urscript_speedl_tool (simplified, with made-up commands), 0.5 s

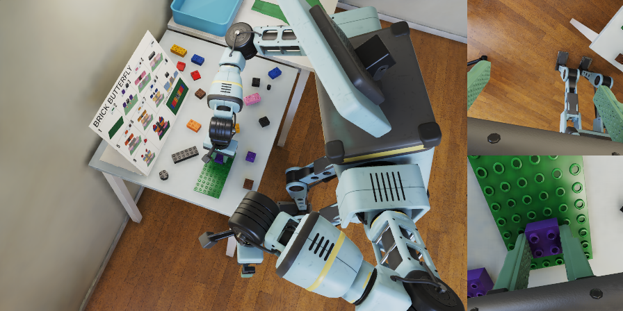R 14 1256 619, 0 100 1, -94 0 33, 30. L 69 847 199, 0 100 0, -3 0 100, 110. Base. Camera 2023, 5 89 45, 100 -5 0

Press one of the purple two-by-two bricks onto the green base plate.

right: speedl(in_tool([0.001, 0.000, 0.000, 0.00, 0.00, 0.00]), a=5)
right: rq_move(214)
left: speedl(in_tool([0.000, 0.000, 0.000, 0.00, 0.00, 0.00]), a=5)
left: rq_move(0)
set_base([0.000, 0.000, 0.000])
